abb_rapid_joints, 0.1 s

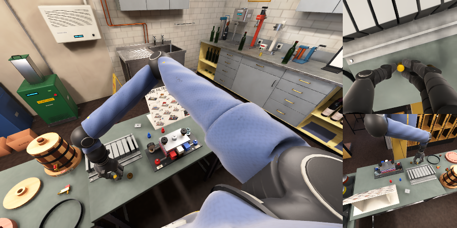R joints 92 8 -116 113 -66 -8 -57, 549 97 24, 0 0 -100, -34 -94 0, 10, tips 0 -18 177, 15 15 178, -15 14 178. Torso joints 794. Base. Camera 130 -44 777, 64 -37 -67, -49 -87 0
MoveAbsJ [92.0,7.8,-115.9,113.1,-65.6,-8.1,-57.2], vmax, fine, tool0;
g_MoveTo 10.4;
Set_thumb [0.0,-18.5,176.8];
Set_index [15.2,14.6,178.4];
Set_middle [-15.2,14.3,178.1];
Set_torso [794.3];
Set_base [0.0,0.0,0.0];

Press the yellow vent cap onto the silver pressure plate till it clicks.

g_MoveTo 0.0;
Set_thumb [0.0,-1.4,169.3];
Set_index [15.2,1.6,172.9];
Set_middle [-15.2,4.7,173.6];
